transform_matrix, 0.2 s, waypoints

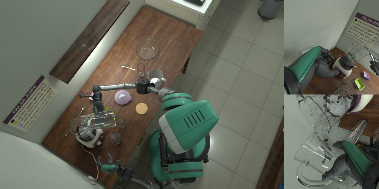R 557 -146 379, -19 85 49, 6 51 -86, 96, tips 14 -14 122, 22 101 123, 2 104 125, -12 107 121, -28 106 101. L 528 78 303, 29 -79 -54, -94 -34 0, 38, tips 15 -20 124, 21 -73 126, 4 -74 126, -13 -74 122, -28 -76 110. Base. Camera 237 266 1794, 1 -37 -93, -100 6 -4
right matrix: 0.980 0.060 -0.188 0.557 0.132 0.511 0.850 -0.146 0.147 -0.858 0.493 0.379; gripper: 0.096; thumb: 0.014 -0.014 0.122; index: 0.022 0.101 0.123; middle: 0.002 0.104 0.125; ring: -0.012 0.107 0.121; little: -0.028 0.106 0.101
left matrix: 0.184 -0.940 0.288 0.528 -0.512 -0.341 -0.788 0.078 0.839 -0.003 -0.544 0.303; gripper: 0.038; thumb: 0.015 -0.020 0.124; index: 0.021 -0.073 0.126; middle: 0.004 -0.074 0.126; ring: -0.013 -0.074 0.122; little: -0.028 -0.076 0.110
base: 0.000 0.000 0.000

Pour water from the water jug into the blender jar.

right matrix: 0.982 0.053 -0.184 0.554 0.132 0.510 0.850 -0.147 0.138 -0.859 0.493 0.382; gripper: 0.087; thumb: 0.019 0.056 0.114; index: 0.020 0.051 0.117; middle: 0.005 0.065 0.120; ring: -0.012 0.096 0.124; little: -0.028 0.104 0.102
left matrix: 0.182 -0.940 0.289 0.527 -0.512 -0.341 -0.788 0.078 0.839 -0.004 -0.543 0.304; ring: -0.012 -0.074 0.121
